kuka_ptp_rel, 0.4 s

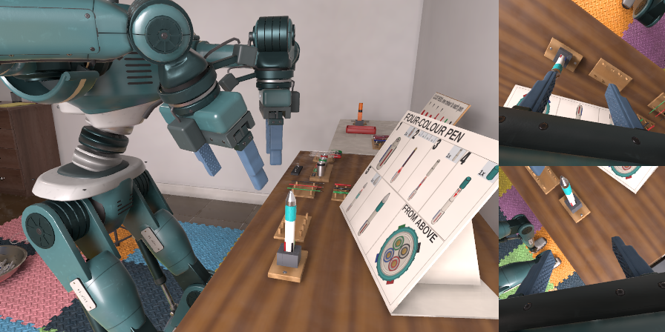R joints 95 81 -94 120 -74 64 150, 409 -267 233, 22 46 -86, 91 -42 0, 80. L joints 88 1 -84 84 -93 97 -78, 419 -76 215, 1 1 -100, -34 94 1, 70. Torso joints 387. Base. Camera 569 -702 377, -29 91 -28, 95 30 -1

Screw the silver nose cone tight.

L: PTP_REL {A1 -0.02, A2 5.94, A3 1.02, A4 12.60, A5 1.62, A6 1.23, A7 6.72}
